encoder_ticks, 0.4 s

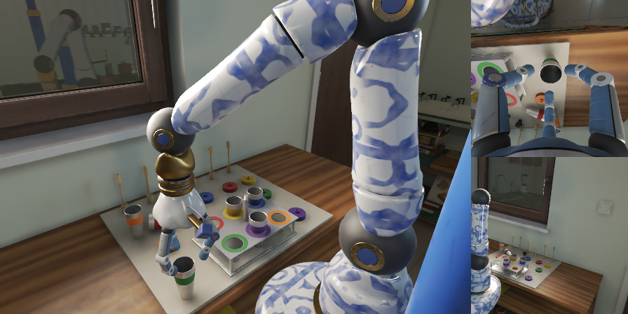R joints -13 4 27 125 -2 51 -14, 314 212 120, 0 0 -100, 55 83 0, 56, tips 0 -36 147, 31 18 146, -31 18 147. Torso joints 430. Base. Camera -76 410 522, 69 -59 -42, -65 -76 0
1895,2089,2357,3475,2025,2633,1883,56,0,-36,147,31,18,146,-31,18,147,430,0,0,2048

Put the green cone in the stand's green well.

1886,2120,2358,3489,2004,2591,1906,43,0,-29,147,26,15,146,-24,14,147,430,0,0,2048
